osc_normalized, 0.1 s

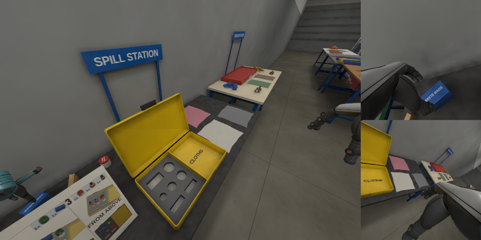R 400 -334 468, 0 0 -100, 100 0 0, 96, tips 15 -12 123, 21 106 124, 4 106 125. L 210 727 108, 0 -1 -100, -3 -100 1, 70, tips 15 -4 125, 21 -90 126, 4 -90 125. Base. Camera 115 15 702, 79 14 -60, 17 -99 0

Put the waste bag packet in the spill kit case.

[0.000, 0.000, 0.000, 0.000, 0.000, 0.000, -1.00, 0.000, 0.000, 0.000, 0.000, 0.000, 0.000, 0.000, 0.000, 0.000, -0.001, 0.000, -0.021, 0.000, 0.000, 0.000, -0.47, 0.000, 0.000, 0.000, 0.000, 0.000, 0.000, 0.000, 0.000, 0.000, 0.000, 0.000, 0.000]
